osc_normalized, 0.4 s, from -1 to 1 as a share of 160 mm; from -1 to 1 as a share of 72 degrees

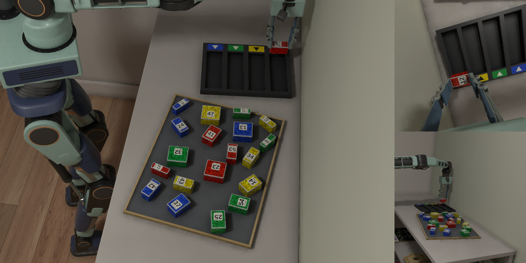R 711 -66 88, 0 0 -100, -95 30 0, 49. Base. Camera 113 -1249 1288, 17 59 -79, 97 -25 2

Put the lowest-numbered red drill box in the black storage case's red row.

[0.002, 0.003, -0.010, 0.000, 0.000, 0.000, 0.37, 0.000, 0.000, 0.000]
